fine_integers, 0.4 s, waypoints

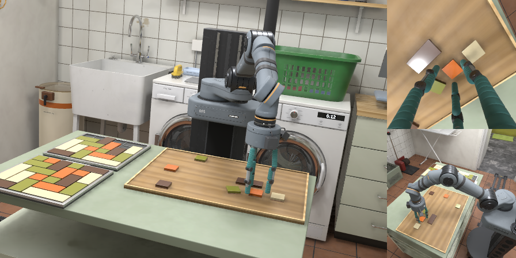R 575 285 34, 0 0 -100, -4 100 0, 60. Camera 1891 456 573, -92 -27 -27, -31 95 9
57505,28507,3441,-696,31407,-41,6039

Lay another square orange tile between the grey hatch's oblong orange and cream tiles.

57516,28497,2865,-431,31399,-36,1950
